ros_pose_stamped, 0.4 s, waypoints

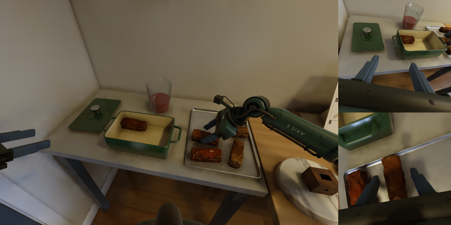R 512 -145 827, 19 57 -80, 95 -33 0, 66. L 374 352 959, 75 -43 -49, -50 -87 -1, 65. Base. Head 0 40. Camera 114 0 1268, 77 0 -64, 0 -100 0
right_pose: {position: {x: 0.5120, y: -0.1451, z: 0.8267}, orientation: {x: -0.773, y: -0.550, z: -0.257, w: 0.186}}
right_gripper: {position: 0.0658}
left_pose: {position: {x: 0.3743, y: 0.3525, z: 0.9590}, orientation: {x: 0.835, y: -0.225, z: 0.486, w: 0.128}}
left_gripper: {position: 0.0653}
base: {forward: 0.0000, left: 0.0000, turn_left: 0.000}
head: {pan: -0.001, tilt: 0.697}

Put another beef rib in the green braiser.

right_pose: {position: {x: 0.5118, y: -0.1451, z: 0.8266}, orientation: {x: -0.773, y: -0.550, z: -0.257, w: 0.185}}
right_gripper: {position: 0.0275}
base: {forward: -0.0002, left: 0.0000, turn_left: 0.000}
